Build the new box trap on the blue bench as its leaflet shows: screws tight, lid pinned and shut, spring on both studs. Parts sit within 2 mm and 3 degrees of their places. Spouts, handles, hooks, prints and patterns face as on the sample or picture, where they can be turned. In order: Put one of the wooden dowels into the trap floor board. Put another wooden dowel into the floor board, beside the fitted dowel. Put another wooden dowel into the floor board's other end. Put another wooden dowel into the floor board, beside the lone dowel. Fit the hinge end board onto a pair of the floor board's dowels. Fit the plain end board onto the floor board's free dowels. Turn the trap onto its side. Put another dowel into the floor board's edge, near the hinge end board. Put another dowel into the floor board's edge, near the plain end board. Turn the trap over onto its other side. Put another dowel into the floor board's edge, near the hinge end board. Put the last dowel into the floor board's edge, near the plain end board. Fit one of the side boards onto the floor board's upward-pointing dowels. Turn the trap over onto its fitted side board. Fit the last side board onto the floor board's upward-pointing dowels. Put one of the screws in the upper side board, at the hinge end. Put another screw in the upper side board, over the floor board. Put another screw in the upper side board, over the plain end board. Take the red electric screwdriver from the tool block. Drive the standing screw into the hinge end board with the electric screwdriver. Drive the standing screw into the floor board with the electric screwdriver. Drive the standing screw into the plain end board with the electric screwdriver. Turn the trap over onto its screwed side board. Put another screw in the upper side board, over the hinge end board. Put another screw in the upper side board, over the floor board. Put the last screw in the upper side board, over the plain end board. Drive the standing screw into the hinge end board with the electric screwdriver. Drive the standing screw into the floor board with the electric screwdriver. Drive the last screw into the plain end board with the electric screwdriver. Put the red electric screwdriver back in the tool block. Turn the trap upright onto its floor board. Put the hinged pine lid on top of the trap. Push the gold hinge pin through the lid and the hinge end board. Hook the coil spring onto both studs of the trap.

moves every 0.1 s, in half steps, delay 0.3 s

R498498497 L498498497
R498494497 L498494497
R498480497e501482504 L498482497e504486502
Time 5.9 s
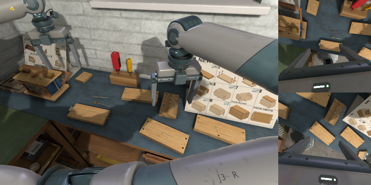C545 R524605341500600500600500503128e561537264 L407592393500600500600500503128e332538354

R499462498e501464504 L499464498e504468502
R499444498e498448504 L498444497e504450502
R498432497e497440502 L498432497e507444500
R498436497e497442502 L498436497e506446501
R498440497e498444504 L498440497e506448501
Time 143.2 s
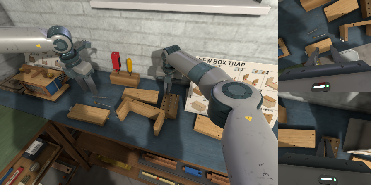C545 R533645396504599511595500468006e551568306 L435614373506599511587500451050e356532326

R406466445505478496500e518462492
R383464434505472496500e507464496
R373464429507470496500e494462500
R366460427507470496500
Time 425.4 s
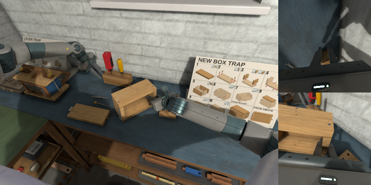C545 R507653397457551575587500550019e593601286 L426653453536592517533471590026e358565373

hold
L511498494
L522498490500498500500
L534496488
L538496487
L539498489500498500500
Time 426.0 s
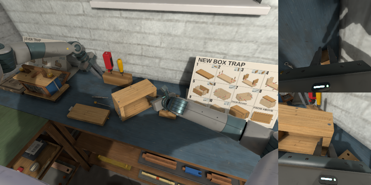C545 R507653397457551575587500550019e593601286 L426653453536592517533470589026e359565373

L536500488500496500500
L539500489
L540498488500496500500
L540498488500496500500
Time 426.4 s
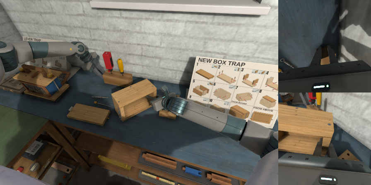C545 R507653397457551575587500550019e593601286 L432653451536592518532470590026e361564373

L539498489500496500500
L535498490500496500500
L531498492500496500500e528492507
L523498492
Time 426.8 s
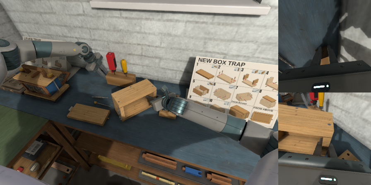C545 R507653397457551575587500550019e593601286 L438653450535592519530470591026e364562374

L513498496
hold
hold
hold
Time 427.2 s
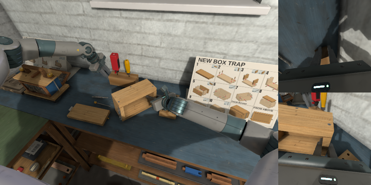C545 R507653397457551575587500550019e593601286 L443653449534592519529470591026e367561375

hold
L491488499
L478478499
L463464498
R503512497 L456460494
R503500497 L460468475498500501500
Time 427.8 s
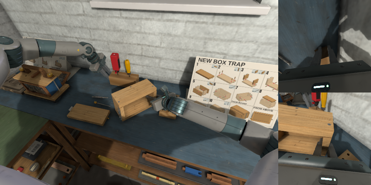C545 R507653397457551575587500550019e593601286 L443653449534592519529470591026e367560375

R503484497 L469480451496500506500
R503462497 L474492412490498514500
R503442497 L473496376487498523500
R498428494499500503500 L467498346481496532500e475454483
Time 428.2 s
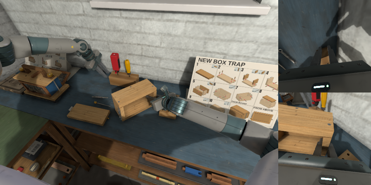C545 R507653397457551574587500550019e593601286 L437647448534592519528470591026e361557373

R497430484494500506500 L462498331481496536540e483462487
R492450471480502511500 L460500326478496535540e479482488
R487474456465506514500 L460500326481496532540e484486491
R480494433446510516500 L463500327484496527540e479488488
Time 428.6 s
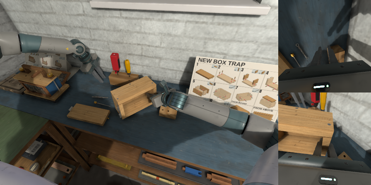C545 R508646397460555573587498549019e594595289 L432647431524596513530479593026e355549370

R472502412431514515500 L466500330488498521533e473506488
R474500397420516514500 L469500339492498513500e463514485
R476494390415520512500 L472500355
R486484389415524505500 L479500387497500503500
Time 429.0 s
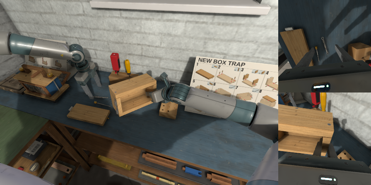C545 R506641391459564565588510546019e596584291 L426647402506600504530495595106e350545367

R496476387416526501500e477436537 L486500422
R504474387417528497500e472446535 L494500456e497502499
R508476385418528494500e472458535 Le503502501
R509484383420530487500e468470536
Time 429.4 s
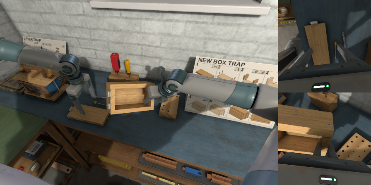C545 R502642374462586534592530525019e593570298 L421647378500600501529499596110e343547364

R510488385422530482500e466482537
R510494398430528479500e464490537
R509504413438524479500e462504538
R507520434449520479500e460514539
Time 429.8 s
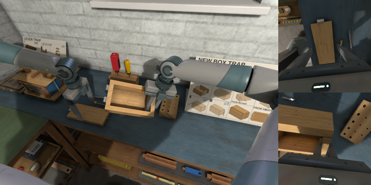C545 R504639356471595495596529494019e587561304 L420647373500600500529500596110e342547363

R506538456460516482500e463530536
R502548476475510489500e473538526
R501550489e487540513
R501542496499502504500e497530503
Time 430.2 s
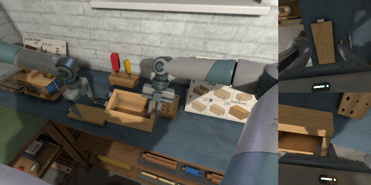C545 R505640340482590461596507472019e580560311 L420647372500600500529500596110e342547363

R501530497504500507500
hold
hold
L501498497
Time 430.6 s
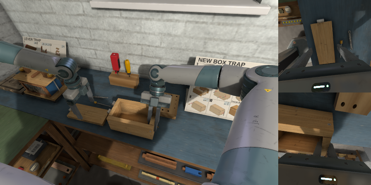C545 R506649337486586451595497468019e576565315 L420647373500600500529500596110e342547363

hold
hold
hold
hold
hold
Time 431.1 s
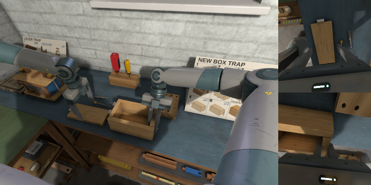C545 R506651338483586452595500467019e577567314 L420647373500600500529500596110e342547363

hold
R499502498502500499531 L501496496
hold
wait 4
L502508499
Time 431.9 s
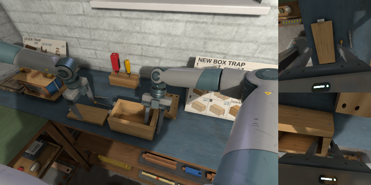C545 R506651338484586452595500467050e577567315 L420647372500600500529500596110e342547363

L500518500
L500534500
L498542501
L499546498
L499542496
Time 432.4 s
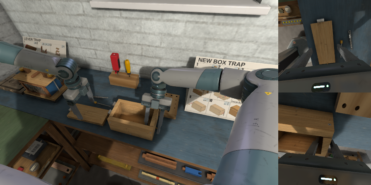C545 R506651338484587453595500467050e577567315 L420648372500600500529500596110e342548364

L499536496500500500500
L499528498
L501518497
L501508497
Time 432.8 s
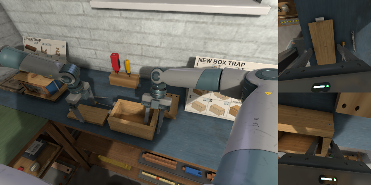C545 R506651338484587453595500467050e577567315 L420656373500600500529500596110e344552365

hold
L499498498500500500460
L499496498500500500460
L499496498500500500460
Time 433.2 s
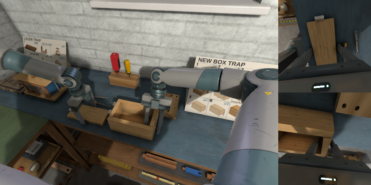C545 R506651338484587453595500467050e577567315 L420660373500600500529500596110e344555366

L501496497500500500490
L501496497500500500490
L501498497500500500490
hold
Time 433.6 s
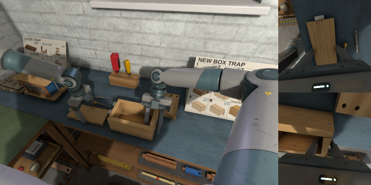C545 R506651338484587453595500467050e577567315 L420660373500600500529500596094e344555366

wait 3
R504484505 L501482497e504486501
R506470513 L501464497e499476496
R510448524 L506434498499500496500e490464489
R513434532 L509410497497500491500e478462480
R512424536 L528386497492500475500e451466466
R513424538 L549370494485500456500e432478453
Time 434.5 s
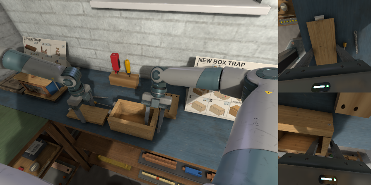C545 R506649339484587453595500467050e577566315 L420658373500600500529500596094e344553366

R511432532501496504500 L566354495480500441500e421496447
R507440527504494511500 L577342495477502432500e423510448
R501454516511486528500 L581332496478502427500e436516454
R495462510520480546500 L583332495477502425500e450524464
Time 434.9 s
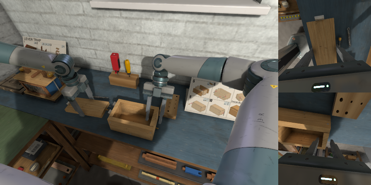C545 R508638345484587453595500467050e576559315 L424641372512599496529501596094e337547360

R493466504529472560500 L589344495478500427500e468530479
R491464503537470566540 L598366496476500428500e489538498
R489462504544468568540 L618398498476500430500e515546520
R489460504548470566540 L633430501478500429500e536568538
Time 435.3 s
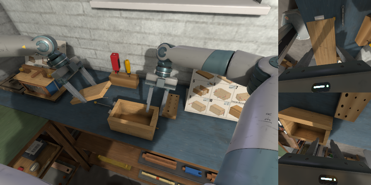C545 R508629349475586456596514474050e578558313 L436615372549585483531501595094e325549352

R489462506550472561532 L649460503479500431500e558588554
R491460505551474559500 L653480503479498431500e575608559
R490464508555476555500 L651496502478498434500
R489464512560478554500 L644506502479498437500
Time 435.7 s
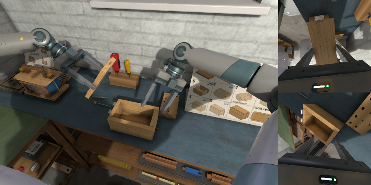C545 R506624350450581469585553499092e590566301 L455596371578556473532501595094e325556353

R487468517566480552500 L619510502482498447500
R487472523570484550500 L587510500487498460500
R487478530574486549500e514580447 L550508498492498475500
R486480534577490546500
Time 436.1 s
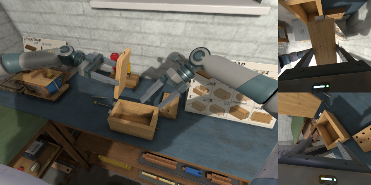C545 R505618351429568483562573530115e597576290 L480593373593519468533501595094e338575363

R487484538579494541500
R486486541580500538500 L501498497
R489486542582504536500
R491486541581508534500
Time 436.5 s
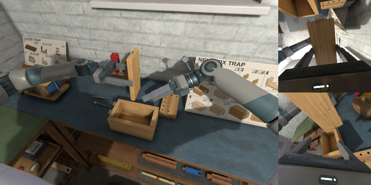C545 R503614356412548500537566565115e601589281 L491595373595500468532501595094e347592364

R492486539579512528500e468602467
R491488535573514524500e461598471
R493488528561514517500e463582479
R496492518544512512500e468564486
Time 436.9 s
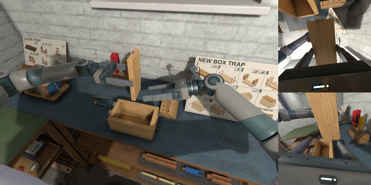C545 R501611363405524518526536590115e598605273 L491595373595500468532501595094e348592364

R498494511526508508500
R499496504
hold
hold
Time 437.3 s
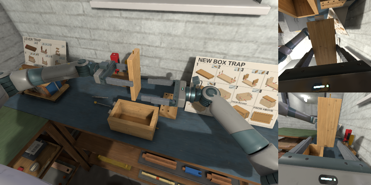C545 R500610369405504530530505595115e593620269 L491595373595500468532501595094e348592364

hold
hold
hold
R497498497
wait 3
R490498501
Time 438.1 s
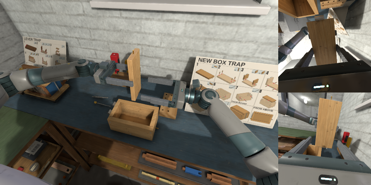C545 R499610370405500532532500595115e591622268 L491595373595500468532501595094e348592364

R480500504501500502500
R468500511
R461500515
R457498517
R458498512
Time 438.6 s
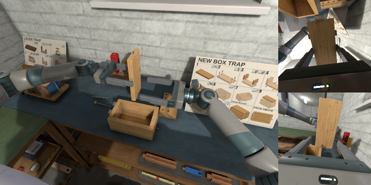C545 R498610370405500532532500595115e591622269 L492595373595500468532501595094e348592364

R463498510
R470498506e488500521
R482498504e492498515
Re497498509
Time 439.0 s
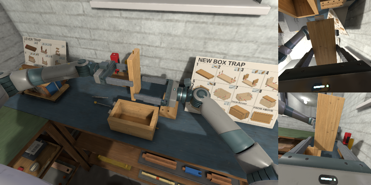C545 R491610373405500532532500595115e588624273 L491595373595500468532501595094e348592364

hold
R499498498500500500460
R499498496500500500460
R499498496500500500460
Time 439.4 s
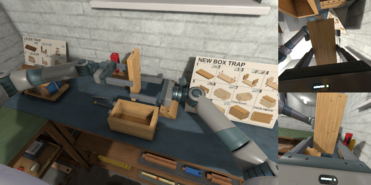C545 R488610374405499532532500595115e586624276 L491595373595500468532500595094e348592364

hold
R499498498
R499498498500500500460
R499498498500500500490
R499498498500500500490
